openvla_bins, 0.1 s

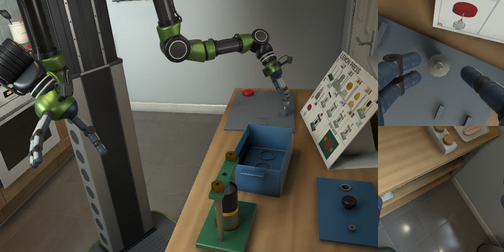R -250 58 736, 36 90 -25, -71 9 -70, 126, tips 0 -75 146, 12 74 147, -12 74 147. L 393 -141 1436, 49 75 43, 7 46 -88, 42, tips 0 30 145, 12 -29 146, -12 -29 146. Base. Camera 707, -9 -88 -47

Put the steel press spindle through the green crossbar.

128 128 128 128 128 128 255 128 128 128 128 128 128 128 128 128 130 130 129 127 123 137 86 128 128 128 128 128 128 128 128 128 128 128 128
